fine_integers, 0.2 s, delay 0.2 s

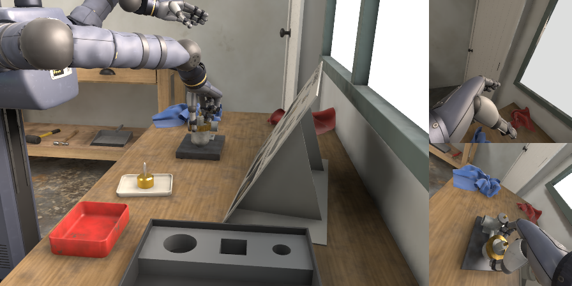R 552 -81 90, 0 0 -100, 30 95 0, 54, tips 14 12 124, 24 81 125, 6 81 125, -10 43 56, -22 42 51. L 489 242 346, 86 -15 -50, -29 -93 -23, 96, tips 15 12 123, 21 -106 124, 4 -106 125, -13 -107 122, -28 -104 102. Base. Camera 719 -1099 396, -12 94 -33, 99 13 1
55249,-8146,9048,-4757,-31047,-58,5390,1437,1180,12431,2369,8080,12532,556,8059,12517,-1018,4304,5582,-2187,4154,5099,48921,24154,34612,-26138,5827,-15531,9600,1502,1197,12309,2112,-10565,12424,394,-10618,12530,-1257,-10691,12154,-2815,-10438,10221,0,0,0

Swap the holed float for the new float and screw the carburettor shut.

55243,-8192,8938,-10618,-29612,15,6316,1537,678,12424,2392,8630,12533,562,8612,12514,-1067,4261,5622,-2141,4127,5137,48893,24171,34617,-26137,5825,-15537,9600,1501,1195,12310,2112,-10563,12425,394,-10616,12531,-1257,-10692,12153,-2815,-10437,10222,4,2,1
